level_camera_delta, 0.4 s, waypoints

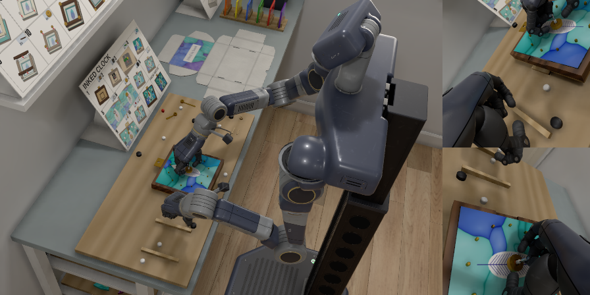R -33 1274 1047, 0 100 0, -74 0 -67, 19, tips 17 23 106, 17 71 108, 6 43 74, -10 40 66, -21 39 60. L -48 1248 838, 0 100 0, 66 0 -75, 11, tips 17 -29 105, 18 -66 106, 6 -43 73, -10 -41 65, -21 -39 59. Base. Camera 1330, 5 74 67, 100 -6 0

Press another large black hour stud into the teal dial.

R501474504500501500500t500500500i500500500m500500500r500500500l500500500 L537525510500509500504t500503501i500497501m500500502r500500501l500500501 B500500500
